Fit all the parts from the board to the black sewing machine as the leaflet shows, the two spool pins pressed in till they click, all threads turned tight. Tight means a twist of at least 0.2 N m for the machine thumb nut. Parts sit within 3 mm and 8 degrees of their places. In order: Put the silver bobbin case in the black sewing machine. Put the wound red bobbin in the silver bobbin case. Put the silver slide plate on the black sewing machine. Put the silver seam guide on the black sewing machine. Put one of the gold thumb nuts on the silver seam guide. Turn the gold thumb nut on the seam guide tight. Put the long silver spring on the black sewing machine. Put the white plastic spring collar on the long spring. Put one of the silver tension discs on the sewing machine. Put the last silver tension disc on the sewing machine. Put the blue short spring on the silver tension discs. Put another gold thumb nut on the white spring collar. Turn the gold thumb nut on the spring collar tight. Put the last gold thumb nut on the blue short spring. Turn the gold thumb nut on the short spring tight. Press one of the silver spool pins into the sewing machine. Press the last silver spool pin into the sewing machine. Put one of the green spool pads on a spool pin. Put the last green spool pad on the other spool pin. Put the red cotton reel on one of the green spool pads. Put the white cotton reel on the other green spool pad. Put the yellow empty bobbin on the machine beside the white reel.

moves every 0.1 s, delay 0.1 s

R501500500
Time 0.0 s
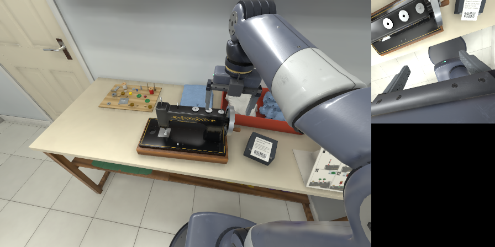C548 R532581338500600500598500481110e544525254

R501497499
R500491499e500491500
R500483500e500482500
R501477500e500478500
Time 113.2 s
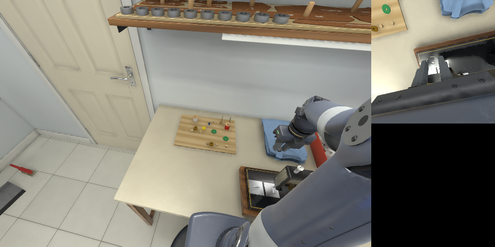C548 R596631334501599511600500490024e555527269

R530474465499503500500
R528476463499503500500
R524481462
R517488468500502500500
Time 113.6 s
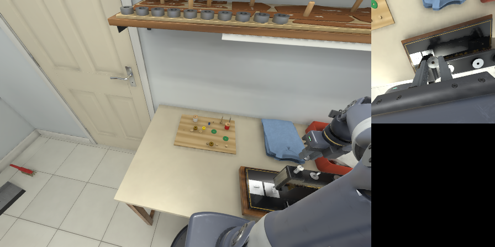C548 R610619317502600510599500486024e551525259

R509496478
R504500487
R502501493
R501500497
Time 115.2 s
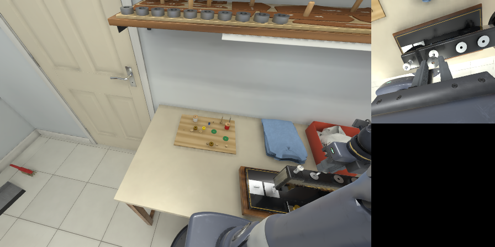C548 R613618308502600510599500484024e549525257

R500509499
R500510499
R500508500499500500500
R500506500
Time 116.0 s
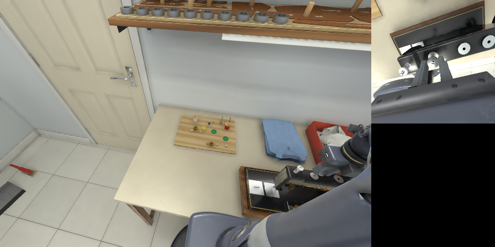C548 R613623308502600509599500483024e552525259

R500512500
R500515500
R500516500
R500510500
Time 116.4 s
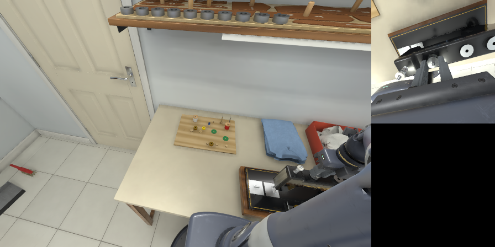C548 R614629308502600509599500483024e555526261

hold
hold
R500500500500500500510
R500500500500500500508
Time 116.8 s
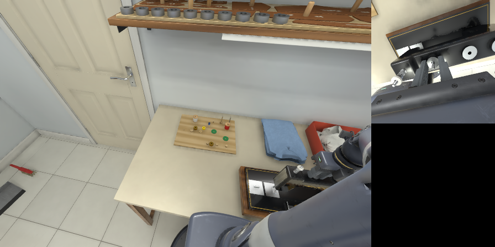C548 R614630308502600509599500483024e555526261

hold
hold
R500498500
R500489503
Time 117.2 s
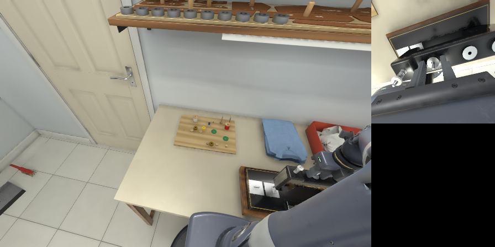C548 R614630308502600509599500483032e555526261

R499481510
R493482525
R484490538499500500492
R475502542
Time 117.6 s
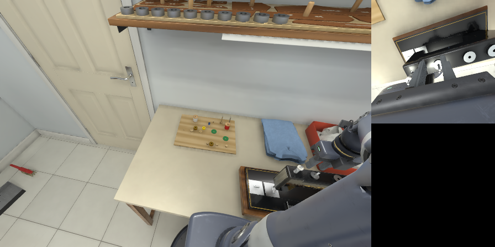C548 R610624318502600508599499484027e554526263

R470513540
R468519538500500500500
R468521537
R469522537499500501500
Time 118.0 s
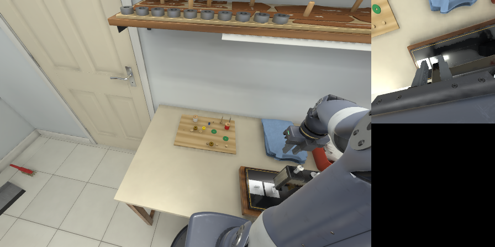C548 R598630333502600507599499484024e555527268

R471522538
R471523540
R472522539500500500500
R473522539
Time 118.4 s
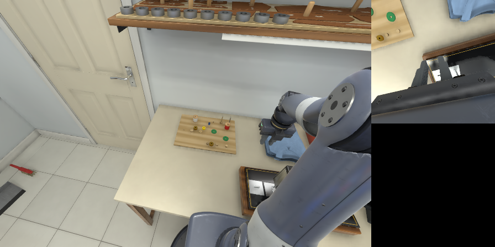C548 R585639350502600505599499484024e557530282

R473522540500500501500
R473521540499500501500
R473521540
R473521540
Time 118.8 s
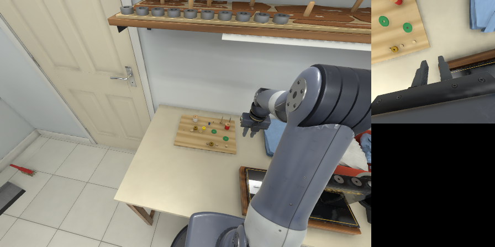C548 R572650369501600503599499483024e556540302

R473520539500500500500
R473521540
R473521540500500501500
R473520540499500501500
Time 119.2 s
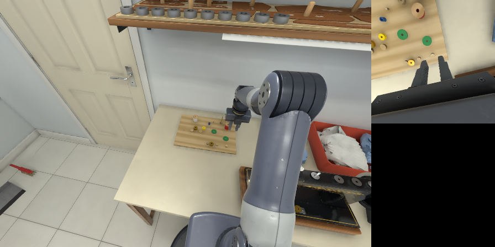C548 R560660387501600502599499483024e552552317

R474520540
R473521540
R473520539500500500500
R474519538
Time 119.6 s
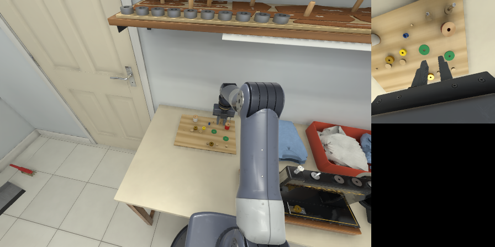C548 R549668402501600501599499483024e548564327

R476519536500500500500
R481515529
R486511522500500501500
R493505511
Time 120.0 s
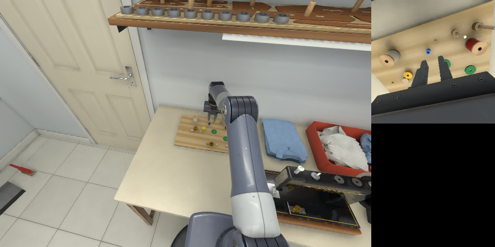C548 R539676418501600499599499483024e542586339

R498501503
hold
hold
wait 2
R502498498
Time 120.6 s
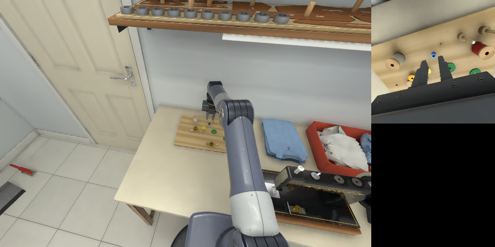C548 R538676419500600500599500483024e541588339

hold
hold
hold
R501507498
R501516498
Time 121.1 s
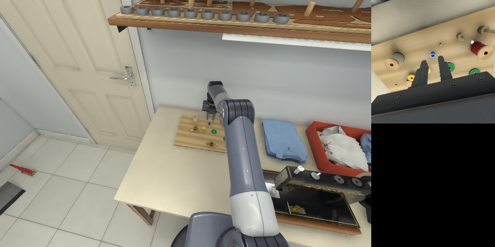C548 R538676418500600500599500483024e541587339

R501519499
R501516500
R501514499
R500513498
